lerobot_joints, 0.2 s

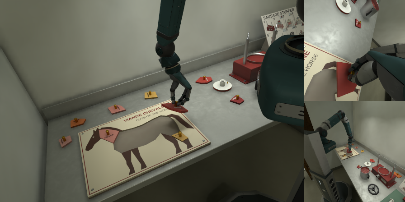R joints 11 57 105 38 133, 461 -67 129, 21 40 -89, -82 -43 -39, 5, tips 15 35 124, 24 56 126, 6 56 125. Torso joints 828. Base. Camera 132 556 637, 49 -66 -57, -85 -51 -14
{"j1.pos": 11.4, "j2.pos": 56.6, "j3.pos": 105.0, "j4.pos": 37.7, "j5.pos": 133.3, "grip.pos": 6, "thumb_x.pos": 15.3, "thumb_y.pos": 35.3, "thumb_z.pos": 123.8, "index_x.pos": 24.2, "index_y.pos": 55.8, "index_z.pos": 125.6, "middle_x.pos": 6.5, "middle_y.pos": 55.5, "middle_z.pos": 124.9, "t1.pos": 827.7, "forward.pos": 0.0, "left.pos": 0.0, "turn_left.pos": 0.0}

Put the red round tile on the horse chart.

{"j1.pos": 5.4, "j2.pos": 64.3, "j3.pos": 92.1, "j4.pos": 50.9, "j5.pos": 151.3, "grip.pos": 0, "thumb_x.pos": 16.2, "thumb_y.pos": 40.7, "thumb_z.pos": 122.2, "index_x.pos": 23.2, "index_y.pos": 52.1, "index_z.pos": 124.8, "middle_x.pos": 6.4, "middle_y.pos": 53.3, "middle_z.pos": 124.0, "t1.pos": 827.7, "forward.pos": 0.1, "left.pos": 0.0, "turn_left.pos": 0.0}
